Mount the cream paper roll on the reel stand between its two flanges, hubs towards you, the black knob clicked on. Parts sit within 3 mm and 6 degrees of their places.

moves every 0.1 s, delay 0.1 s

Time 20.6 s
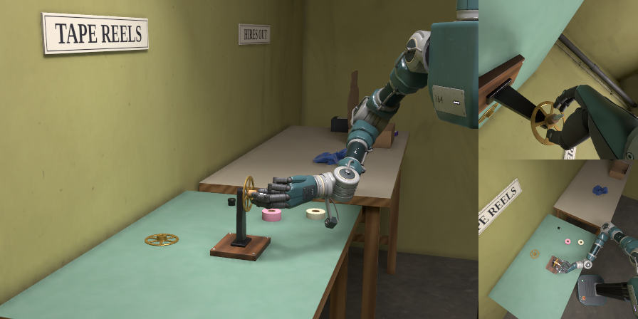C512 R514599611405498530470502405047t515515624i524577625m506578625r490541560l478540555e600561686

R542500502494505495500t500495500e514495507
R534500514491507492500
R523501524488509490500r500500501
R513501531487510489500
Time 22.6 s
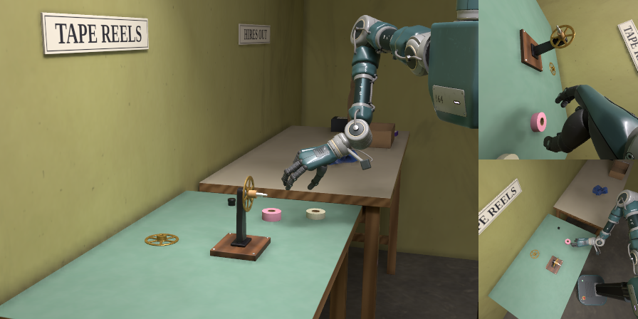C512 R544607668460584536414479454068t515505624i524588625m506588625r490540566l478539560e600499701

R515506522487510488500
R516507520487510489500
R517509519487510489500
R517512516486510489500
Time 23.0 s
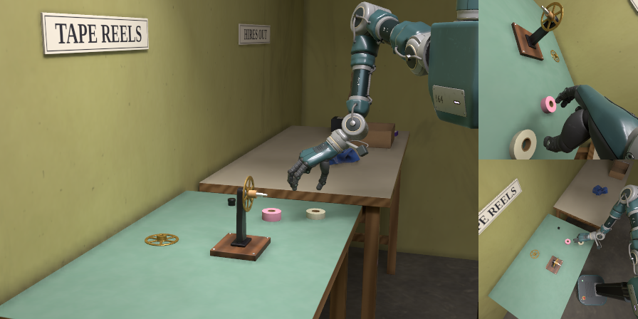C512 R550610677478595522406486469068t515505624i524588625m506588625r490540566l478539560e599491699

R516513514487510489500
R514514509489509490500
R511514506491507492500
R506513502494504495500
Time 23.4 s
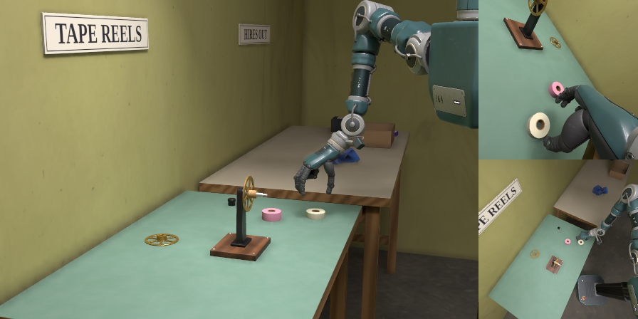C512 R557616682495600506401496484068t515505624i524588625m506588625r490540566l478539560e601490699

R503511500497502497500
R501506498
hold
hold
